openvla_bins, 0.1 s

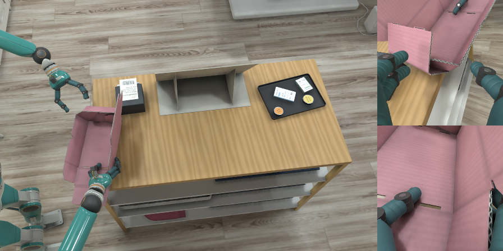R -339 160 1451, 4 -53 85, 97 -19 -16, 58, tips 0 -35 144, 12 44 146, -12 37 147. L -481 -99 1491, 56 82 15, -83 55 11, 84, tips 0 51 146, 12 -51 147, -12 -50 147. Base. Camera 2203, 1 -47 -88

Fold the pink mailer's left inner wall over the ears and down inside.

128 128 128 128 128 128 123 128 128 128 128 128 128 128 128 128 128 132 134 123 124 121 170 128 128 128 128 128 128 128 128 128 128 128 128
